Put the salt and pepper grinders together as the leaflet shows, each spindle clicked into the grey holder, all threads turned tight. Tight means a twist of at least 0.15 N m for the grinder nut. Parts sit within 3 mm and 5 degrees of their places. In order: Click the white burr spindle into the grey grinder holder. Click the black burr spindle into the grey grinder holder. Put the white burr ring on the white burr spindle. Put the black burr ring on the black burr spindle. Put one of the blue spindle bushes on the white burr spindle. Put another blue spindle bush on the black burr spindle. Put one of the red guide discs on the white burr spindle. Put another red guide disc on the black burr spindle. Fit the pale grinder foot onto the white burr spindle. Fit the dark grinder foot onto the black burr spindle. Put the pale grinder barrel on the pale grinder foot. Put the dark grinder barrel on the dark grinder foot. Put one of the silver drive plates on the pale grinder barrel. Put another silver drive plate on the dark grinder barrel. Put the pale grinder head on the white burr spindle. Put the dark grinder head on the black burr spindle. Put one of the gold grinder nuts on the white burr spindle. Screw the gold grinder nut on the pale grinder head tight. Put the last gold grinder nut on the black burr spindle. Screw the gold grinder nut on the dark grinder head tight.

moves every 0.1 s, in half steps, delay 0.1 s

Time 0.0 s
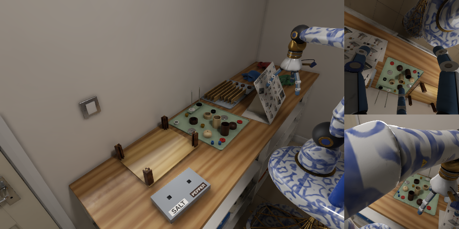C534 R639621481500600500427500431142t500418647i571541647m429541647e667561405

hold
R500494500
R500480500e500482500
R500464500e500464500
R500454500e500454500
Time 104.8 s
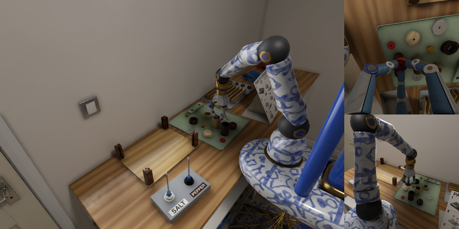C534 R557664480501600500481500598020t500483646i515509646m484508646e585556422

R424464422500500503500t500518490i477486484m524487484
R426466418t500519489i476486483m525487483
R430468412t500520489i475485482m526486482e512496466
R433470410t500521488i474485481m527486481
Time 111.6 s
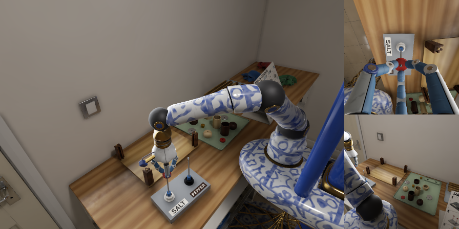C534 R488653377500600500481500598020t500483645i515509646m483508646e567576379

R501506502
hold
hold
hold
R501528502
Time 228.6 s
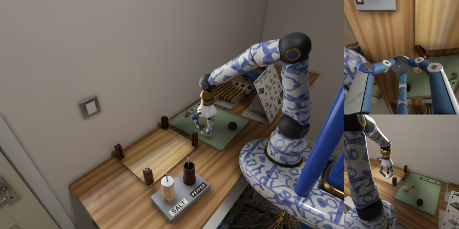C534 R533656442500600500481500598035t500475646i522512646m480516645e596552410

R449466401e495506469
R449472401
R448476399
R448484399
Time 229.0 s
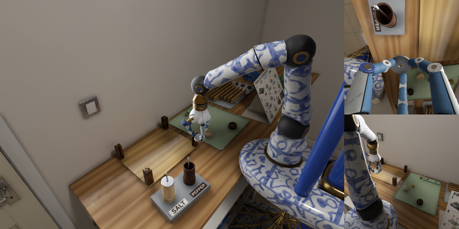C534 R523648421500600500481500598034t500475646i522512646m480516645e595553404

R449494401
R456506413
R467514435
R481510464
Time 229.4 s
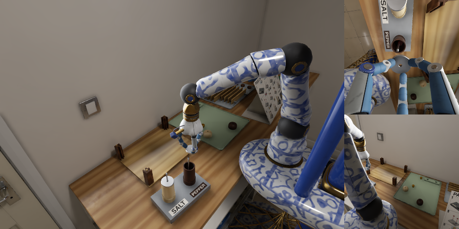C534 R512647399500600500481500598034t500475646i522512646m480516645e587558395

hold
hold
hold
hold
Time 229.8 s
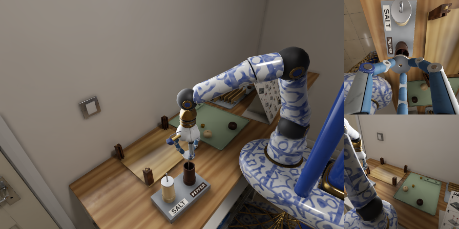C534 R510648396500600499481500598034t500475646i522512646m480516645e586558394

hold
hold
R498502501
R497506502
R497508502
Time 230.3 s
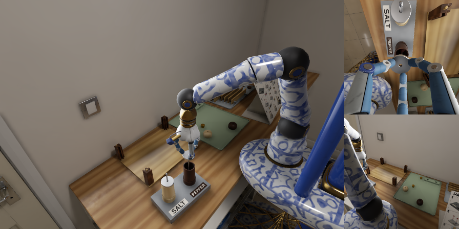C534 R510648397500600499481501598034t500475646i522512646m480516645e586558394

R500508503
R501510502
R500510500
R500510500
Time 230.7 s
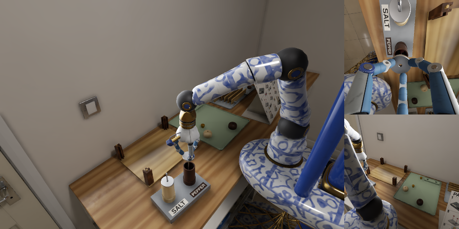C534 R510650397500600499481501598034t500475646i522512646m480516645e585559394

R500510500
R500510500
R500510500
R501508502
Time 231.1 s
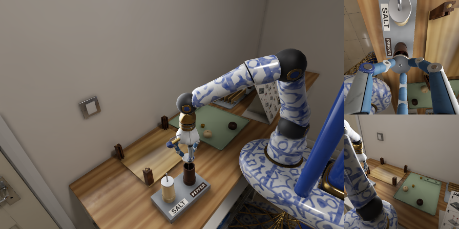C534 R510653397500600499481501598034t500475646i522512646m480516645e584559393

R501508502
R500508500
R500504500
hold
